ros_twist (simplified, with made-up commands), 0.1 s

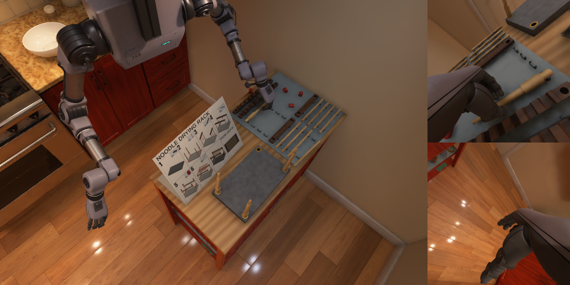R 299 -495 46, -40 -46 -79, 91 -8 -41, 96, tips 15 -12 123, 26 105 124, 5 106 125, -16 106 122, -40 102 103. L 258 464 44, -17 -4 -98, -96 -20 17, 22, tips 15 -28 125, 22 -65 126, 5 -65 126, -11 -40 66, -27 -38 60. Base. Camera 865 -268 1204, -42 29 -86, 57 82 0

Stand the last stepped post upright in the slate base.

right_twist: {linear: {x: 0.000, y: 0.000, z: 0.000}, angular: {x: 0.00, y: 0.00, z: 0.00}}
right_gripper: {position: 0.096}
right_thumb: {thumb_x: 0.000, thumb_y: 0.000, thumb_z: 0.000}
right_index: {index_x: 0.000, index_y: 0.000, index_z: 0.000}
right_middle: {middle_x: 0.000, middle_y: 0.000, middle_z: 0.000}
right_ring: {ring_x: 0.000, ring_y: 0.000, ring_z: 0.000}
right_little: {little_x: 0.000, little_y: 0.000, little_z: 0.000}
left_twist: {linear: {x: 0.000, y: -0.002, z: -0.034}, angular: {x: 0.00, y: 0.00, z: 0.00}}
left_gripper: {position: 0.021}
left_thumb: {thumb_x: 0.000, thumb_y: 0.000, thumb_z: 0.000}
left_index: {index_x: 0.000, index_y: 0.000, index_z: 0.000}
left_middle: {middle_x: 0.000, middle_y: 0.000, middle_z: 0.000}
left_ring: {ring_x: 0.000, ring_y: 0.000, ring_z: 0.000}
left_little: {little_x: 0.000, little_y: 0.000, little_z: 0.000}
cmd_vel: {linear: {x: 0.000, y: 0.000}, angular: {z: 0.00}}
